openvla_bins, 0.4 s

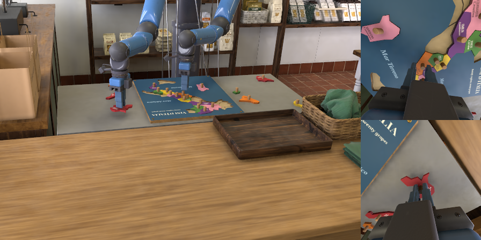R -247 -67 1662, -4 90 43, -32 40 -86, 11. L 22 -157 1859, -3 90 44, -17 43 -89, 26. Base. Camera 719, 4 -90 -44

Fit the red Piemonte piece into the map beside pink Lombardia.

186 114 138 126 194 161 0 183 113 160 129 141 135 102 128 128 128
